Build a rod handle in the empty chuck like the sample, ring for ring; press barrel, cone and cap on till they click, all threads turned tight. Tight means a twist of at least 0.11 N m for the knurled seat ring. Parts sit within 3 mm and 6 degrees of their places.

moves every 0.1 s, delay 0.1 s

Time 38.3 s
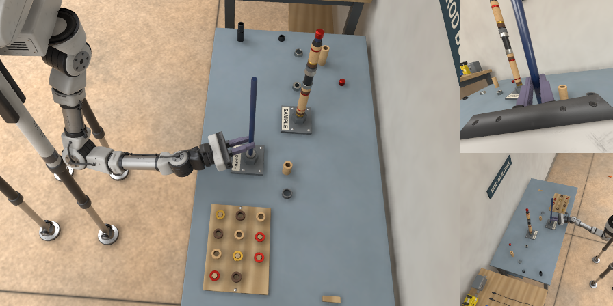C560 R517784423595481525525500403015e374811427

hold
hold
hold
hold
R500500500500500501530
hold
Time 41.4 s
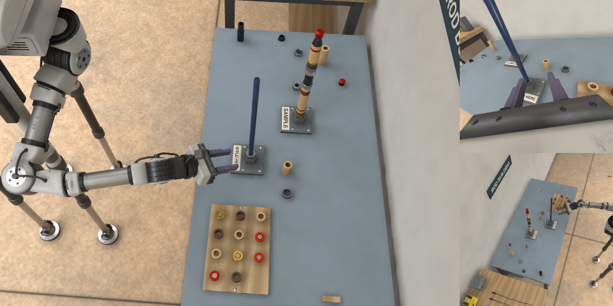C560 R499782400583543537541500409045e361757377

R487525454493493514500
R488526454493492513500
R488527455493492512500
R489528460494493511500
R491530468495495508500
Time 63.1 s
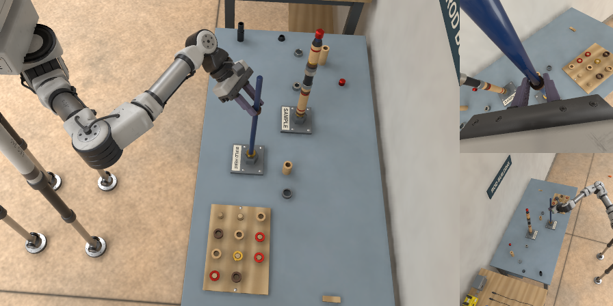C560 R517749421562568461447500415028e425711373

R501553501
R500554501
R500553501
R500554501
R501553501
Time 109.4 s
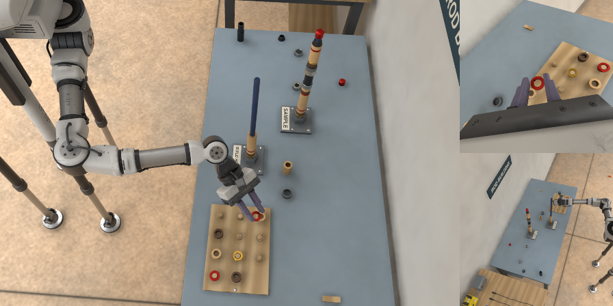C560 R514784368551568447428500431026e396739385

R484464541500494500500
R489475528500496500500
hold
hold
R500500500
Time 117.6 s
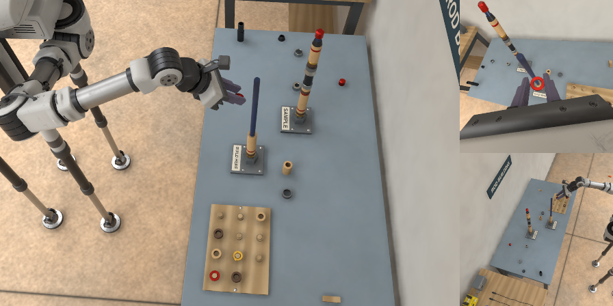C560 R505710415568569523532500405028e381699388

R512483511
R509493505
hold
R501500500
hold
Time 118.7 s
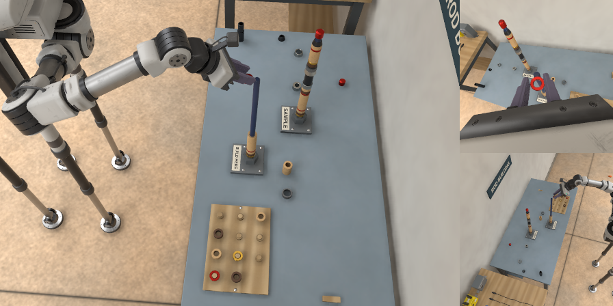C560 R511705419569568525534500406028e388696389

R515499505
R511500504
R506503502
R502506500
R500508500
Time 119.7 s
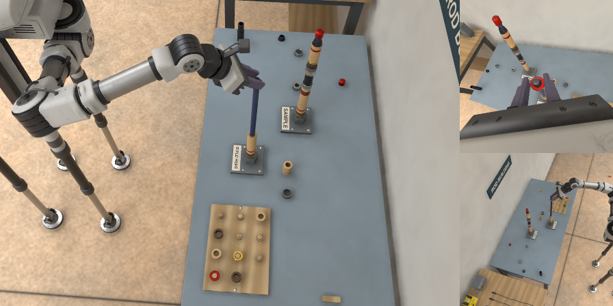C560 R516719421569568525534500406028e391700388

R501553500
R501555501e496518495
R500556501
R500556500
R500556500
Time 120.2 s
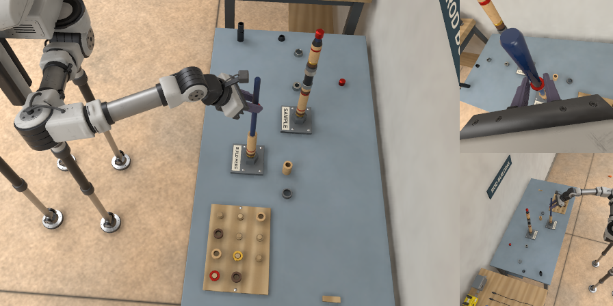C560 R516747422569568525534500406028e389710385

R501555501
R500553501
R500548501
R500537501
R500524500500500500517
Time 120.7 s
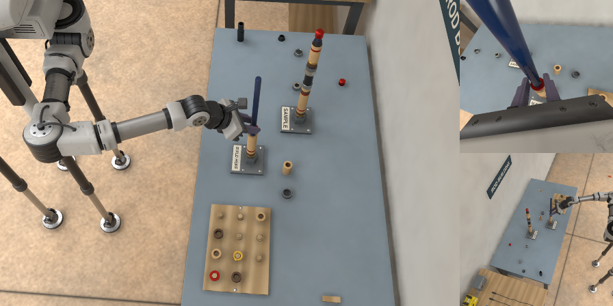C560 R516769422569568525534500406028e389721384

R500511500
hold
R500500500
hold
hold
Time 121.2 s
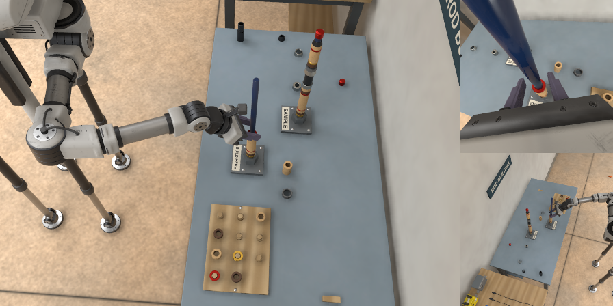C560 R516771423569568525534500406045e389722384

hold
hold
hold
R494498497
R486494495
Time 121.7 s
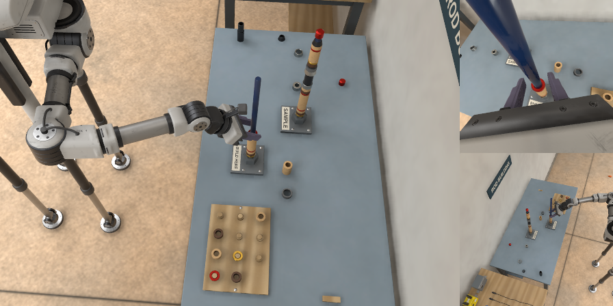C560 R516771422569568525534500406045e389722384

R476490491500501500500
R471487489
R476489487500504500500
R484494488500507501500
R492499488500512501500
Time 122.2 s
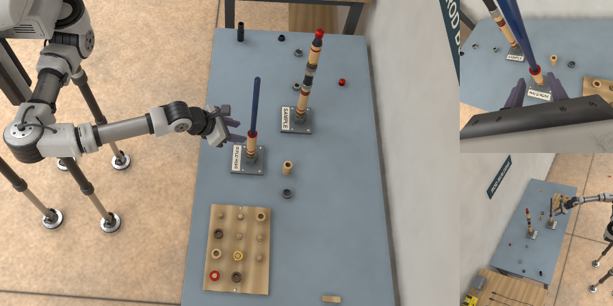C560 R504766417570568521529500404045e376719384

R495501486500516500500
R497502484500518500500
R498502484501519500500
R498502484501520500500
R497502483500520500500
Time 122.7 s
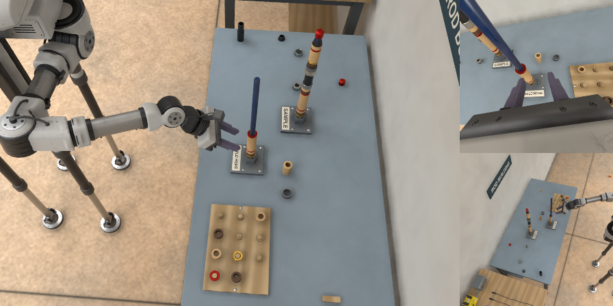C560 R502767408573568497495500400045e374715385

R497502483500520500500
R497502483500520500500
R497503483500520500500
R497503482500520500500e511504499
R497504481500520500500
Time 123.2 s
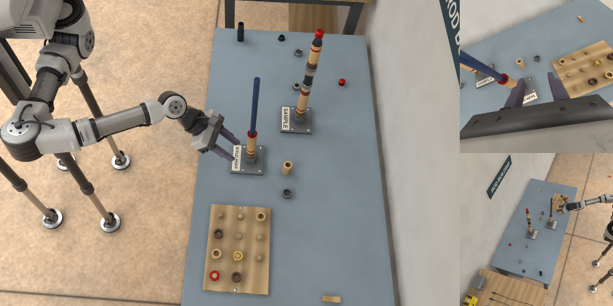C560 R501768399567568472461500408045e377719384

R496506481500520500500
R495507480500520500500
R495508479500520500500
R495510477500520500500
R495512476500520500500
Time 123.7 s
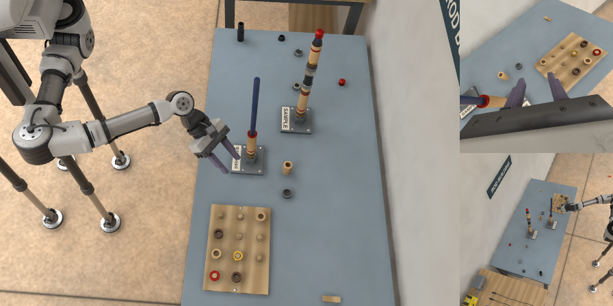C560 R498772390555568452435500424045e383723384

R494514475500520500500
R493516473500520500500
R492518471500520500500e512508500
R491522469500520500500
R491524467500520500500
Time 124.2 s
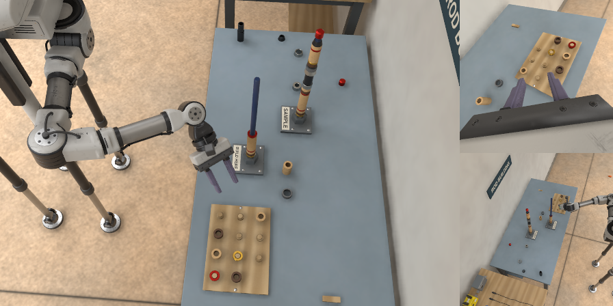C560 R495780376536568436413500451045e390728384

R490528464500520500500
R490528463500520500500
R489529465500519500500
R491529470500516500500
R493530477500513500500
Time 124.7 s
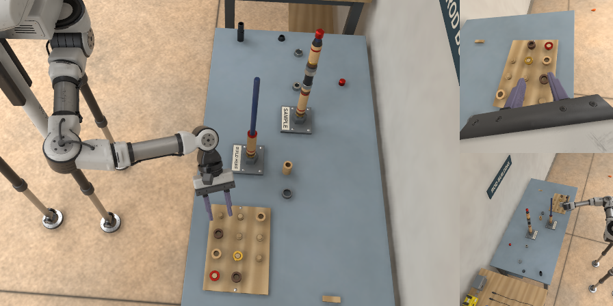C560 R489796358512568428401500484045e395737385

R496526486500508500500
R498520493
R500511498500501500500
hold
hold
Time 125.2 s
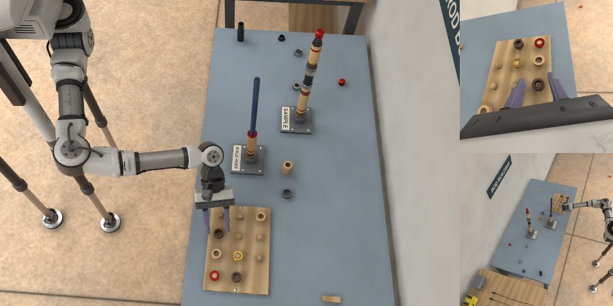C560 R488803355507568427401500490045e397742385

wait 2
R500505500
R500511499
R500516499
R500514498
R500510499
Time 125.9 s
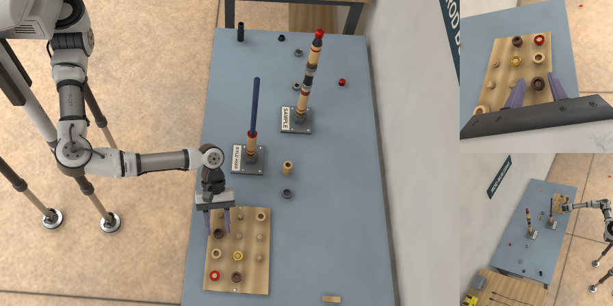C560 R488808355508568427401500489045e398744386

hold
hold
R500499500500500500480
hold
hold
hold
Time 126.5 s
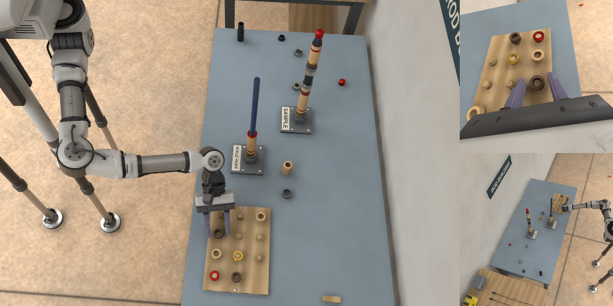C560 R488809355508568427401500489041e398745386

hold
hold
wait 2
R500494500
R500486500
R500475501
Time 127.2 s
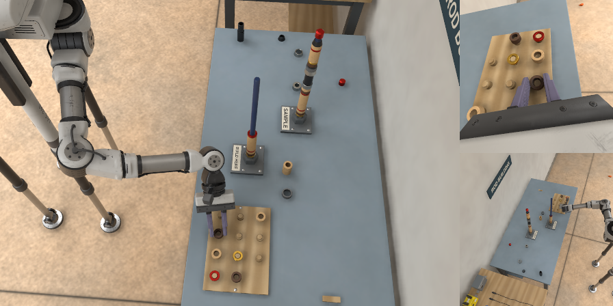C560 R488808355508568427401500489028e398744386

R499469504500499500500
R498462513500497500500
R496459524500495500500e490475496
R496457532500494500500
R495458536500493500500
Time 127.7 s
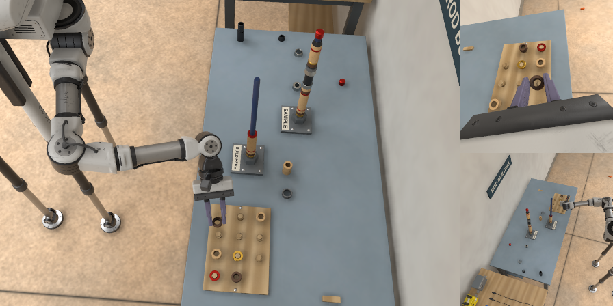C560 R487788363512568428401500484028e394733384

R496459538500492500500
R497458537500492500500
R499458537500491500500
R502458537500491500500
R504458536500490500500
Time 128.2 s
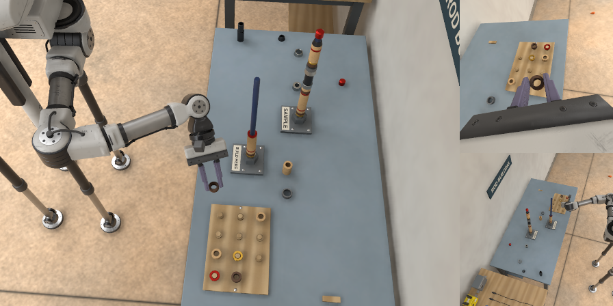C560 R486767382523568431405500469028e392723384

R507457536500489501500
R508457535500488501500
R510457535500488500500
R512458534500488500500
R513458534500487500500e509469507
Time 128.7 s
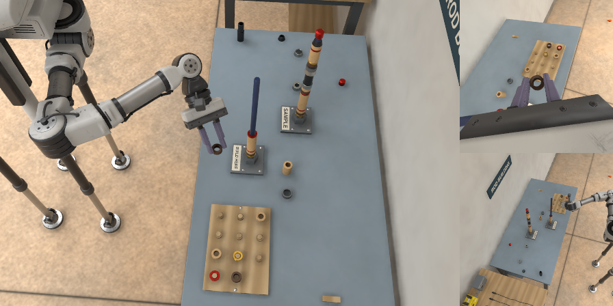C560 R490747397535568436412500452028e396713385

R514457534500487500500e507460510
R514456534500487500500e508465510
R515457534500487500500
R515458533500486500500
R515458533500486500500
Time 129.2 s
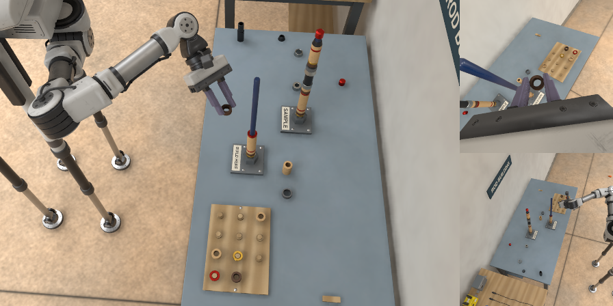C560 R498726414548568445425500434028e401698390

R515458532500487500500e519490508
R515463525500489499500e520495507
R515470516500492499500
R515479504500495500500
R513487498
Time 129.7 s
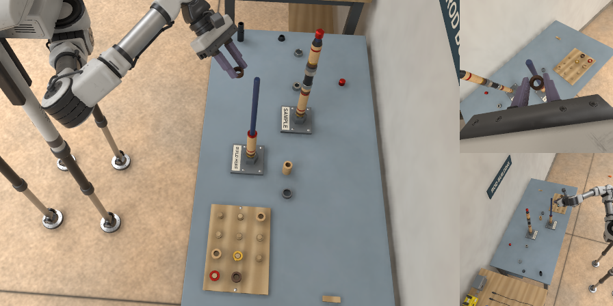C560 R505708426558568455439500421028e410694394

R508494496
hold
hold
hold
hold
R504501497
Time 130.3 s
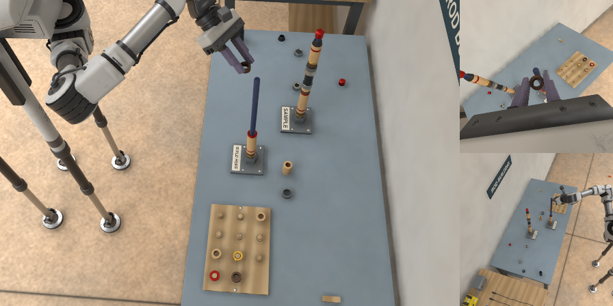C560 R508705425558568456440500420028e410693394

R508501494
R513501491
R515501489
R514501490
R511501492
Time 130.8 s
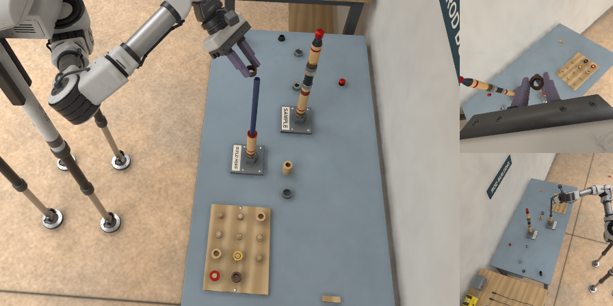C560 R513706421558568456440500420028e413694395

R506503496
R502506498
R500508500
R500509500
R500514500
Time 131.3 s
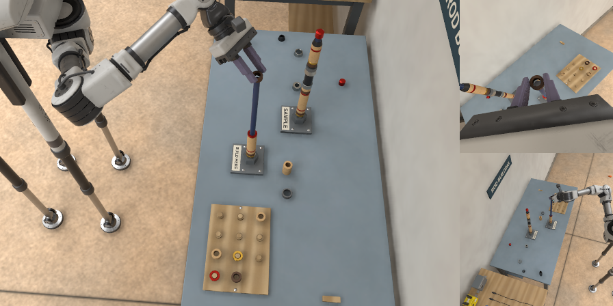C560 R515708420558568456440500420028e413695394

R500522500
R500535500
R500545500
R500553501
R501554501
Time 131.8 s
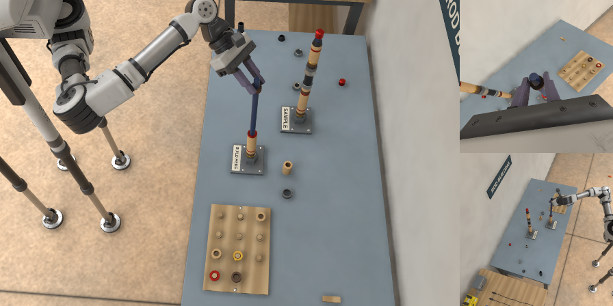C560 R515724420558568456440500420028e412704391

R501555501
R501555501
R500556501
R501555501
R501552501
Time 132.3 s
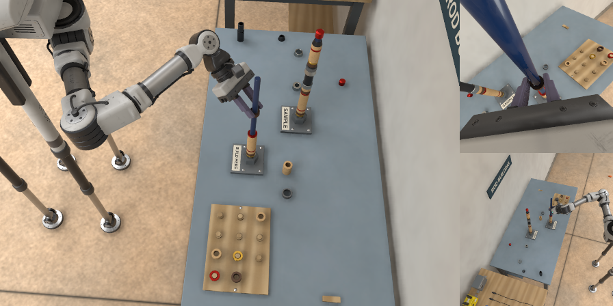C560 R516755420558568456440500420028e413717388

R501547501
R500535501
R500523500500500500516
R500511500
hold
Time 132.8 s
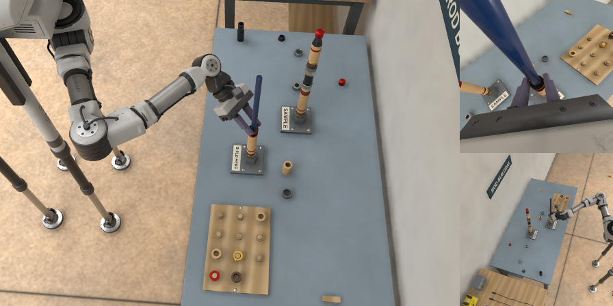C560 R516770421558568456440500420028e414726388

hold
hold
hold
R500500500
hold
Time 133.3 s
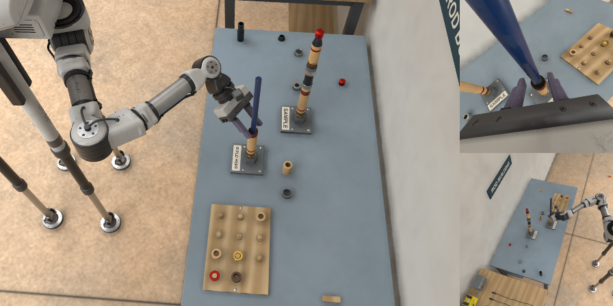C560 R516771421558568456440500420044e413726388

hold
hold
R494497504
R488494509
R480489515
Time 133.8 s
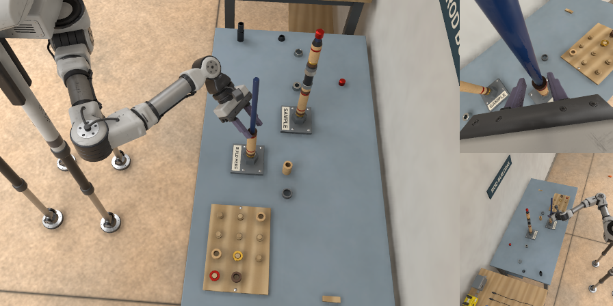C560 R514770422558568456440500420044e413725388

R476488517500499500500
R478490512500496500500
R485494504500493500500
R492498496500488500500e472496494
R495501490500484500500
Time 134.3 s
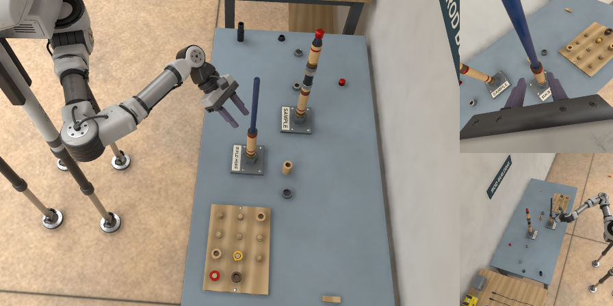C560 R505765427561568460445500416044e405723386

R496502485500481500500
R498503481500480500500
R501508474500482500500
R505515467500484500500
R510521459500488500500
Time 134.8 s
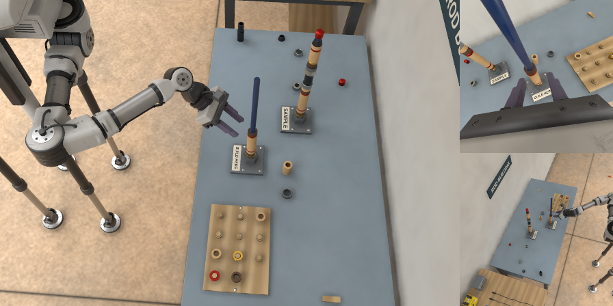C560 R504768418571568481474500403044e384725384

R514525454500491500500
R516527452500495500500e496507500
R517528451e504506500
R518528452
R518528453
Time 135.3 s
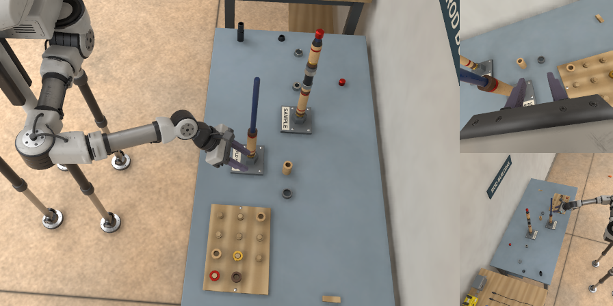C560 R512781395572568489485500401044e382729384

R518528454
R518528454499501500500
R516530459
R513531467
R508527480500501500500
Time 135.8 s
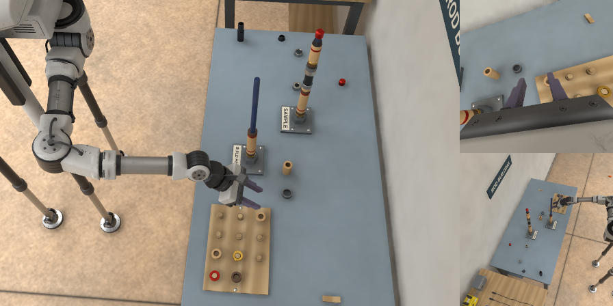C560 R520796373572568489485500401044e391736384

R503521491
R500512498
hold
hold
hold
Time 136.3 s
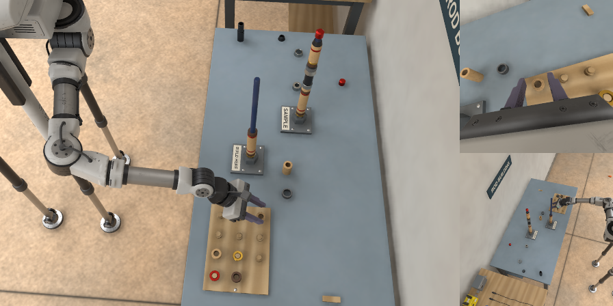C560 R521803369572568488484500401044e392739385

hold
R501506500
R502512500
R502517500
R501515501e504505501
R500510501
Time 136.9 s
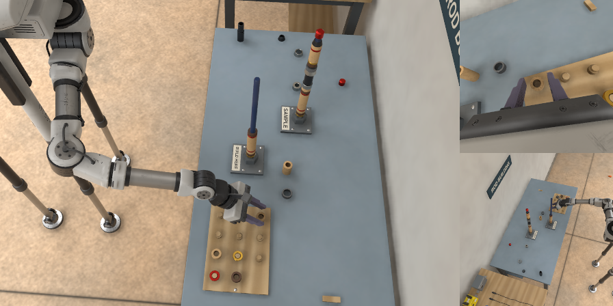C560 R522809369572568488484500401044e394742385

hold
hold
R500500500500500500482
hold
hold
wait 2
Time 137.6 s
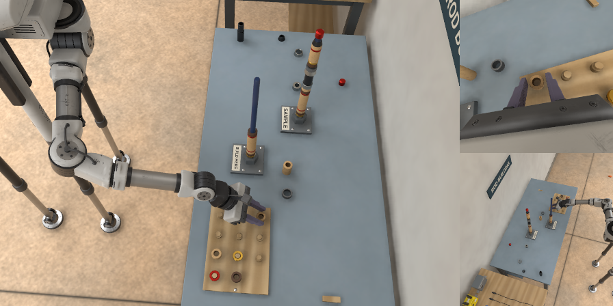C560 R522810369572568488484500401028e394742385

hold
hold
R500500500500500500497
R500500500500500500497
R500500500500500500497
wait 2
R500493500
R500485500
R500474501
R497467505500502500500
R491461514500506500500
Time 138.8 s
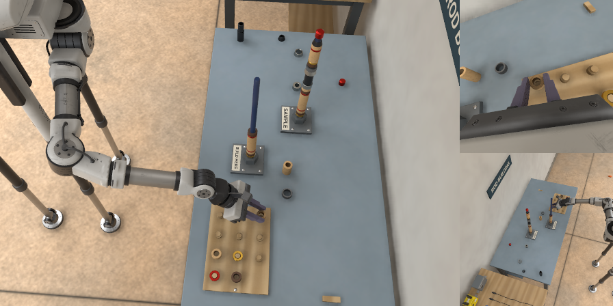C560 R521801370572568487483500401028e392737384

R484459524500511500500
R479459531500514500500
R477460534500516500500
R476461535501517500500
R477461535501517500500
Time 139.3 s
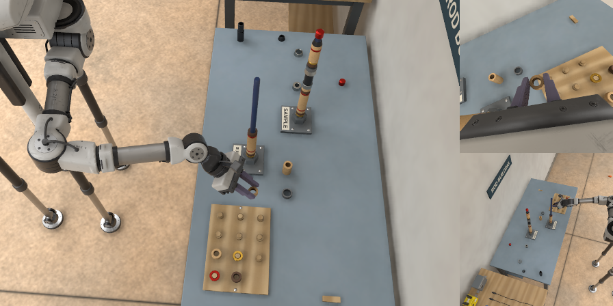C560 R512780384567568471460500408028e384732384

R478460535500516500500e505480499
R479459535500515500500
R481457535500513500500
R484457535501512501500
R487455534501510501500e521467504
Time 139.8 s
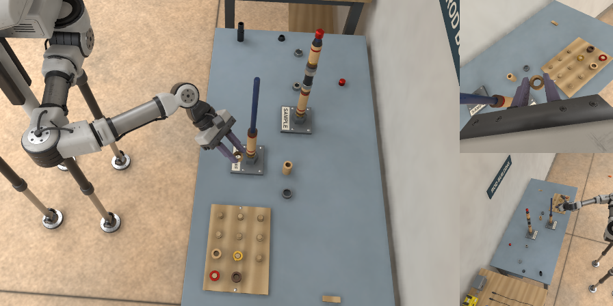C560 R502761400559567456440500420028e389721384

R490453533501508501500
R494451532500505501500
R498450530
R503449528500499500500
R507448526500497500500
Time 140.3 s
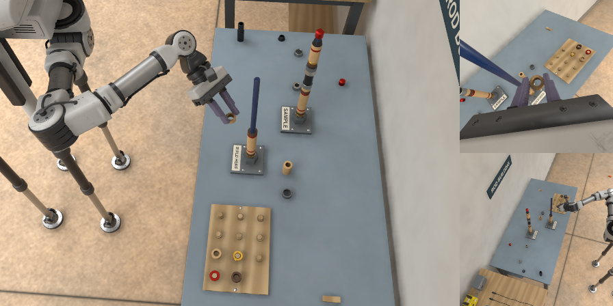C560 R499736415554568450432500426028e399705388

R509447525500495500500
R510448523500495500500
R511454518500495500500
R513461512500496500500
R514473502
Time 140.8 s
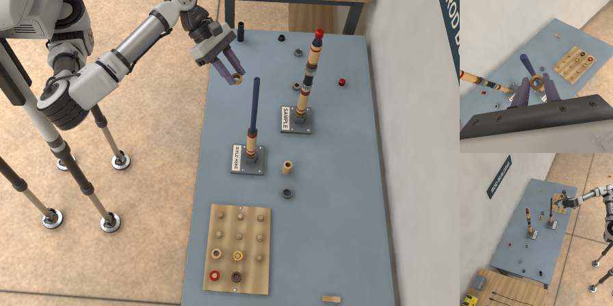C560 R505710426558568455439500421028e407693393

R513483496
R508493495
hold
hold
hold
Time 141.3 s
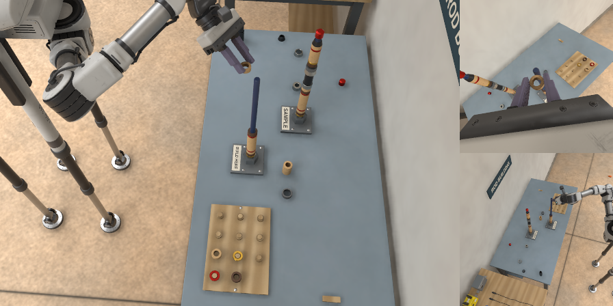C560 R508705425558568455439500421028e409691395

hold
R504500497
R508501494
R513501491
R515501489
R513500490
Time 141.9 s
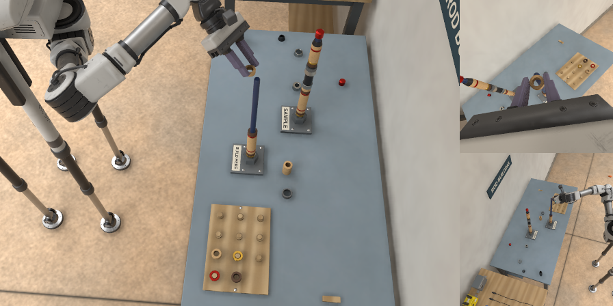C560 R513705422558568455439500421028e411692395

R510501492
R506503496
R502506499
R500507500
R500509500
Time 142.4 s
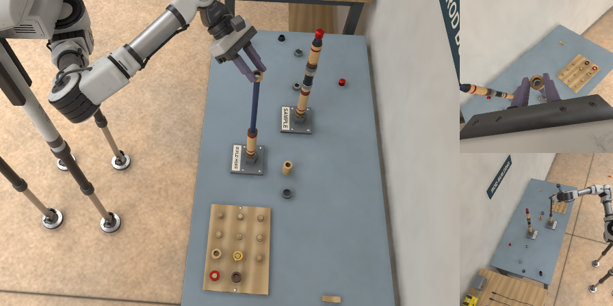C560 R515707420558568455439500421028e412693395

R500514500
R500520500
R500531500
R501541501
R501550501
